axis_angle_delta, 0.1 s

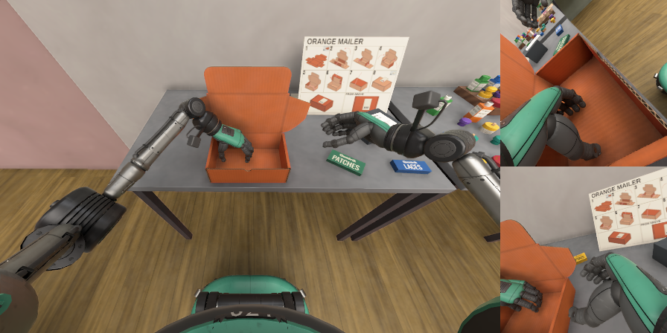R 501 -213 946, 19 79 -58, 98 -21 4, 57, tips 15 11 124, 21 83 125, 4 83 125, -13 83 121, -28 86 109. L 539 54 797, 1 0 -100, 0 100 0, 69, tips 16 -5 125, 21 -89 125, 4 -89 125, -13 -88 122, -27 -90 109. Base. Head 0 43. Camera 148 0 1255, 61 0 -79, 0 -100 0

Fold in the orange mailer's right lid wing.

right position: 4.0 0.0 -0.4; rotation: 0.76 0.13 0.63 3.9; gripper: 5.7; thumb: 0.0 0.0 0.0; index: 0.0 0.1 0.0; middle: 0.0 0.1 0.0; ring: 0.0 0.0 0.0
left position: 0.0 0.2 -1.1; rotation: 0.46 0.87 -0.14 0.7; gripper: 6.8; thumb: -0.2 0.0 -0.1; index: 0.0 0.1 0.0; middle: 0.0 0.0 0.1; ring: 0.0 0.0 0.0; little: 0.0 0.0 0.0
base: 0.0 0.0 0.0
